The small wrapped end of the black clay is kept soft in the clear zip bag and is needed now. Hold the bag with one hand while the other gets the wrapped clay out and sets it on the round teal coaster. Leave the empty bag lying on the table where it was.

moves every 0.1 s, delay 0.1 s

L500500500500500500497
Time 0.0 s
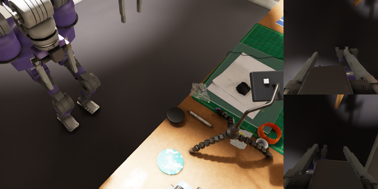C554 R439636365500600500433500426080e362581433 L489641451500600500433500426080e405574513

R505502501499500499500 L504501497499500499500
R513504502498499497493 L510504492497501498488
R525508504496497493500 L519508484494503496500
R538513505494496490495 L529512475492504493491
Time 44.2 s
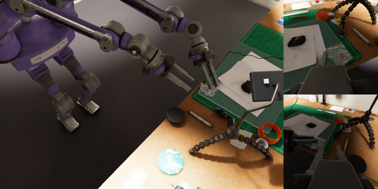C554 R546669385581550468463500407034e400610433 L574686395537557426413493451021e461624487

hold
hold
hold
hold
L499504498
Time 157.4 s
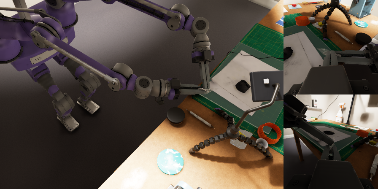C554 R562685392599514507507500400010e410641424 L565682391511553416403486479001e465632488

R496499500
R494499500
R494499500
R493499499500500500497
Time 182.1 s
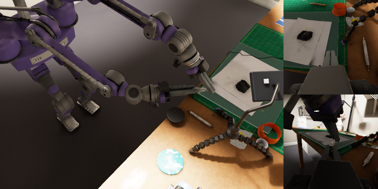C554 R554684392599498511511500401010e408637422 L570681387560572465449500414002e453623474

L501490502498502497500
L501490503498502496500
L499490503498502496500
L498490503498502496500
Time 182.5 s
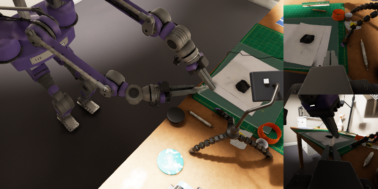C554 R554683392599498511511500401010e408637422 L570678388562568462447500415002e451618477

L497490503497502496500
L497490502497502496500
L496490502498502496500
L494491501498502497500
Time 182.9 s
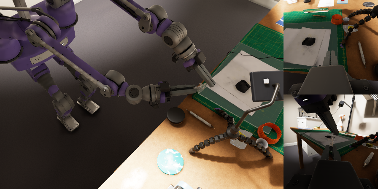C554 R554683392599498511511500401010e408637422 L569674389565563457445500417002e448612479

L493492501498503497500
L493492501498503497500
L494493501498502497500
L495493500498502497500
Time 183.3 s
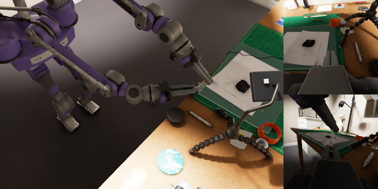C554 R554683392599497511511500401010e408637422 L566671389566559453441500419002e446607481

L496494500
hold
hold
hold
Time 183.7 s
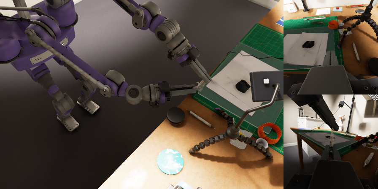C554 R554683392599497511511500401010e408637422 L564669390566556451440500420002e444604482

hold
L499499502500502500500
L498501505500505500500
L498502509500509500500
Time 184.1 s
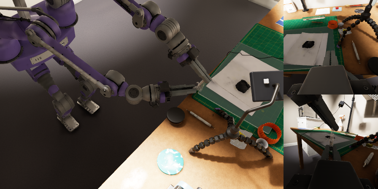C554 R554683392599497511511500401010e408637422 L564669390565556449438500421002e444604483

L496504511500512500500
L495506513500513500500
L495507514500513500500
L495509514500513500500
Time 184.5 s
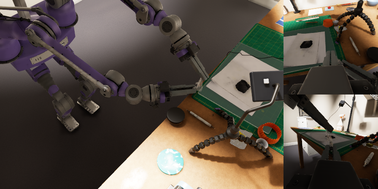C554 R554683392599498511511500401010e408637422 L562671395556556439426501433002e445602486

L494509512500512500500
L493508510500511501500
L492507510500509501500
L491506508500507500500
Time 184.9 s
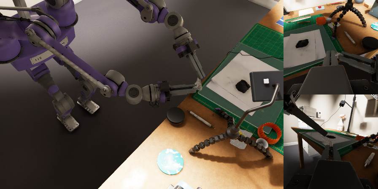C554 R554683393599498512512499401010e408637422 L559675399545556430416500446002e447602490

L491504507501506500500
L491503505501505500500
L491503504501504501500
L492503503501503501500
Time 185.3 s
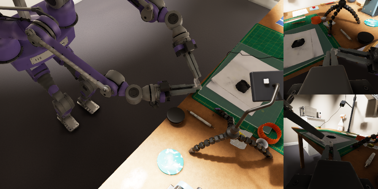C554 R554683393599498512512499401010e408637422 L556676401540555427412501453002e447601491

L493502503
L494501502501502500500
L495501502
hold
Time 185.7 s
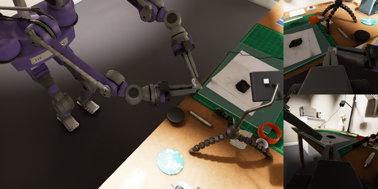C554 R553683393599498512512499401010e408637422 L554677401537555426410501456002e447600492

hold
hold
L498500500
L499499499
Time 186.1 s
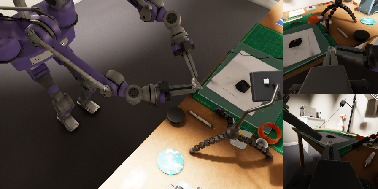C554 R553683393599498512512499401010e408637422 L553677401537555426410501456002e446600492

L499497497500500501500
L499496495
L499496494
L499496493
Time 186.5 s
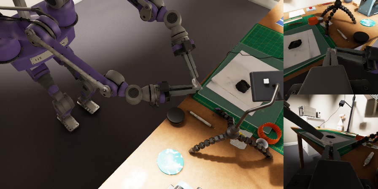C554 R553684392599498511511500401010e408637422 L553676400537555425410500456002e446600491

L500495493
L500495493
L500497494
L500498496
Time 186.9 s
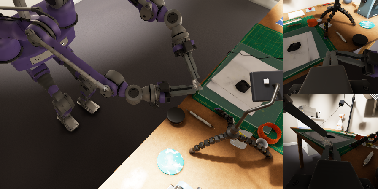C554 R553684392599498511511500401010e408637422 L553673396537556426410500456002e446601490

hold
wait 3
L499499499
L497498498
L496498497
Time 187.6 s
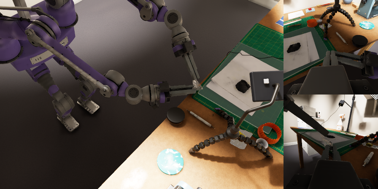C554 R553684392599498511511500401010e408637422 L553673396537556426410500456002e446601490

L496497497
L496497497
L496497497
L496497498
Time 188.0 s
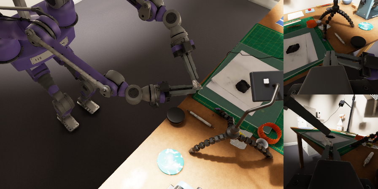C554 R553683392599498511511500401010e408637422 L552672394537556426410500456002e445600490

L497497498
L498498499
hold
hold
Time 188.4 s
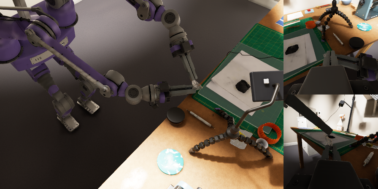C554 R553683392599498511511500401010e408637422 L551671393537556426410500456002e444599490

L498500500
L497502500
L496503499
L495504499
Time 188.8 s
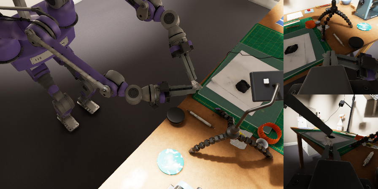C554 R553683392599498511511500401010e408637422 L550672393537556426410500456002e444599490

L494505498
L494505498
L494504498
L494503498
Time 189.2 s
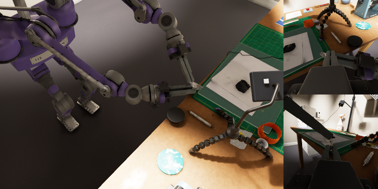C554 R553684392599498511511500401010e408637422 L548674392537556426410500456002e443599489

L495503498
L495503499
L496502499
hold
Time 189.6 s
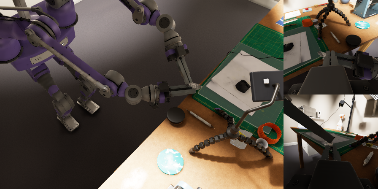C554 R553684392599498511511500401010e408637422 L546675392537556426410500455002e443599489

L498500500
hold
hold
R502498501498500500500 L501498501499499503500
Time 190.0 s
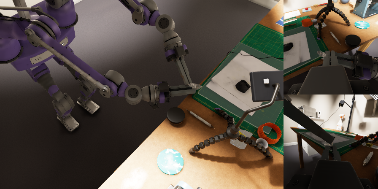C554 R553684392599498511511500401010e408637422 L546675392537556426410500455002e443598489

R503497502496499500500 L503495503498498506500
R503496503494499500500 L505493504498496507500
R503495502493500500500 L506493504497495508500
R503494503493500500500 L506492505496495509500
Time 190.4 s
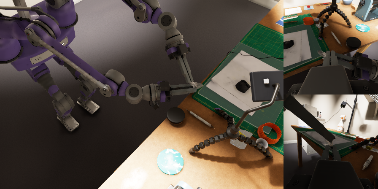C554 R554682393599498512512493401010e408637422 L547673393536557426413492452002e443599490

R503493503492499500500 L507491506496495510500
R503493503491499500500 L508491506496494510500
R502493502491500500500 L509491506496494511500
R502492503491500499500 L509490507495494512500
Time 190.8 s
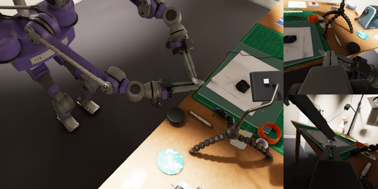C554 R555679394599500513513481403010e408635422 L550669395534557425420476446002e444599491

R503492504490499499500 L509490508495493512500
R503492504490499500500 L510491508495493512500
R503491503489499500500 L511491508495492512500
R503491503489499499500 L512492508494492513500
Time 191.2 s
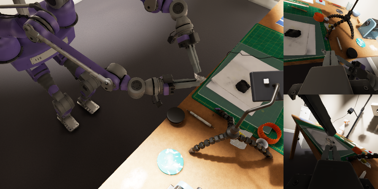C554 R556676395599501514513466407010e407633423 L554665398531558424431458440002e446600492

R503491504489499499500 L514492508494492514500
R503491504489499500500 L514493508495492514500
R503491504488499500500 L514493508495492513500
R502491503488499499500 L513493508494492513500
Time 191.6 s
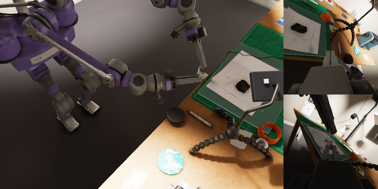C554 R558672397599503515515451414010e407631424 L560662402528558423450441437002e450603493

R503491503489499499500 L513494508494492514500
R503491503489500499500 L513496507494493514500
R503492503489500500500 L513496506495493513500
R503493503490499500500 L511498506495493512500
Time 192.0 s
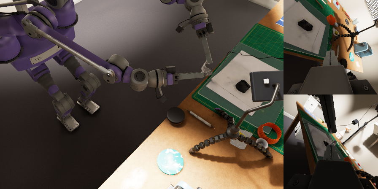C554 R559668398599505515515436424002e407629425 L566660405525557421470427438002e454607494

R503493503490499499500 L511500505495492512500
R502496503490499499500 L511503504495493511500
R502499503491499500500 L510505504495494511500
R502500503492500500500 L509506504496494510500
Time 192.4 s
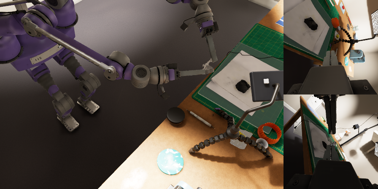C554 R560666399599506516515426435002e407628426 L571660407524555420490419442002e459613495

R502500503492500500500 L509506503496494510500
R502500502492499500500 L508505503496495509500
R502501501493499500500 L507504503497495508500
R501501501494500499500 L507504502497495507500
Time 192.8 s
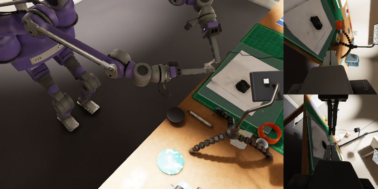C554 R561666401598508516516419444002e407629426 L574662409522554419507416446002e462619495

R501500501495500499500 L506503502497496506500
R500500500497500500500
hold
hold
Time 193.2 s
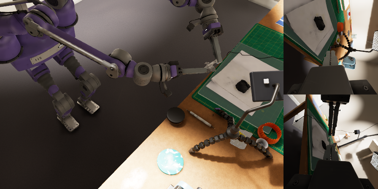C554 R562666401598509516515415449002e407629427 L576664409522553418515415450002e464622495

hold
hold
hold
hold
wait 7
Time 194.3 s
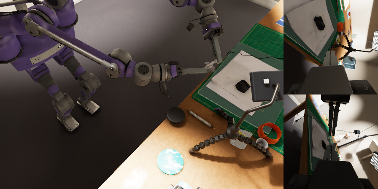C554 R562666401598509516515415449002e407629427 L576663409522553418515415450002e464622495

hold
hold
hold
hold
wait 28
